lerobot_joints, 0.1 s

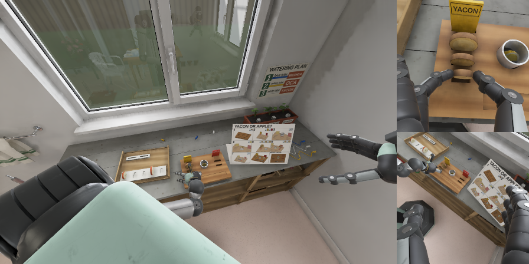R joints 66 67 -43 115 -71 23 145, 514 -186 1295, 21 72 -66, 98 -10 19, 126, tips 0 -75 145, 23 74 147, 0 74 147, -23 74 147. L joints -6 18 -43 94 72 -53 113, 439 289 831, 49 48 -73, 71 -71 1, 29, tips 0 25 145, 23 -92 138, 0 -22 146, -23 -89 140. Torso joints 909. Base. Head 31 46. Camera 122 41 1637, 59 36 -72, 52 -85 0
{"right_j1.pos": 65.6, "right_j2.pos": 66.8, "right_j3.pos": -42.6, "right_j4.pos": 115.3, "right_j5.pos": -71.2, "right_j6.pos": 23.0, "right_j7.pos": 145.4, "right_grip.pos": 100, "right_thumb_x.pos": 0.0, "right_thumb_y.pos": -75.3, "right_thumb_z.pos": 145.1, "right_index_x.pos": 23.0, "right_index_y.pos": 73.6, "right_index_z.pos": 146.7, "right_middle_x.pos": 0.0, "right_middle_y.pos": 73.6, "right_middle_z.pos": 146.7, "right_ring_x.pos": -23.0, "right_ring_y.pos": 73.6, "right_ring_z.pos": 146.7, "left_j1.pos": -6.3, "left_j2.pos": 17.9, "left_j3.pos": -43.2, "left_j4.pos": 94.2, "left_j5.pos": 72.2, "left_j6.pos": -52.8, "left_j7.pos": 112.5, "left_grip.pos": 23, "left_thumb_x.pos": 0.0, "left_thumb_y.pos": 25.0, "left_thumb_z.pos": 144.6, "left_index_x.pos": 23.0, "left_index_y.pos": -91.8, "left_index_z.pos": 138.1, "left_middle_x.pos": 0.0, "left_middle_y.pos": -22.1, "left_middle_z.pos": 146.1, "left_ring_x.pos": -23.0, "left_ring_y.pos": -88.6, "left_ring_z.pos": 140.2, "t1.pos": 908.9, "forward.pos": 0.0, "left.pos": 0.0, "turn_left.pos": 0.0, "pan.pos": 31.4, "tilt.pos": 46.0}

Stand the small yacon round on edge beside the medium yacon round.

{"right_j1.pos": 65.6, "right_j2.pos": 66.8, "right_j3.pos": -42.6, "right_j4.pos": 115.3, "right_j5.pos": -71.2, "right_j6.pos": 23.0, "right_j7.pos": 145.4, "right_grip.pos": 100, "right_thumb_x.pos": 0.0, "right_thumb_y.pos": -75.3, "right_thumb_z.pos": 145.1, "right_index_x.pos": 23.0, "right_index_y.pos": 73.6, "right_index_z.pos": 146.8, "right_middle_x.pos": 0.0, "right_middle_y.pos": 73.6, "right_middle_z.pos": 146.8, "right_ring_x.pos": -23.0, "right_ring_y.pos": 73.6, "right_ring_z.pos": 146.8, "left_j1.pos": -6.4, "left_j2.pos": 17.7, "left_j3.pos": -43.4, "left_j4.pos": 94.2, "left_j5.pos": 73.3, "left_j6.pos": -53.2, "left_j7.pos": 111.2, "left_grip.pos": 12, "left_thumb_x.pos": 0.0, "left_thumb_y.pos": 21.8, "left_thumb_z.pos": 144.0, "left_index_x.pos": 23.0, "left_index_y.pos": -93.7, "left_index_z.pos": 137.1, "left_middle_x.pos": 0.0, "left_middle_y.pos": -18.1, "left_middle_z.pos": 144.5, "left_ring_x.pos": -23.0, "left_ring_y.pos": -93.0, "left_ring_z.pos": 136.9, "t1.pos": 908.9, "forward.pos": 0.0, "left.pos": 0.1, "turn_left.pos": 0.0, "pan.pos": 31.4, "tilt.pos": 46.0}
